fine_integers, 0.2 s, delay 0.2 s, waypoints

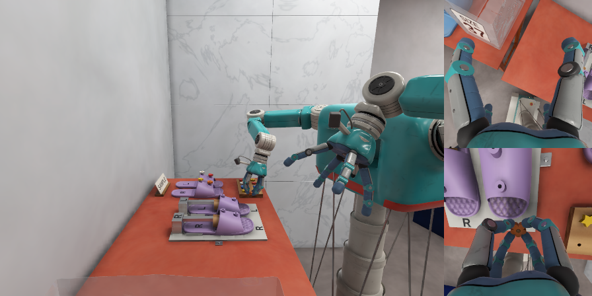R 415 -187 81, 30 8 -95, -81 -51 -30, 21, tips 0 -17 123, 17 0 123, 0 18 122, -17 0 123. L 441 300 291, 57 3 -82, 72 -51 48, 126, tips 0 83 117, 83 0 117, 0 -83 117, -83 0 117. Base. Camera 733 677 468, -22 -95 -22, -97 22 0
41456,-18735,8061,-25373,14157,-3348,2066,0,-1652,12273,1749,0,12264,0,1754,12248,-1678,0,12262,44112,29963,29111,23916,13854,7715,12610,0,8343,11703,8308,0,11703,0,-8317,11679,-8299,0,11705,0,0,0

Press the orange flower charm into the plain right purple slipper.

46374,-10965,9731,-25853,14372,-2210,642,0,-146,11440,-485,0,11026,0,-452,11021,502,0,11041,44166,29940,29023,23923,13846,7705,12610,0,8334,11708,8256,0,11669,0,-8324,11671,-8322,0,11657,5,0,-3
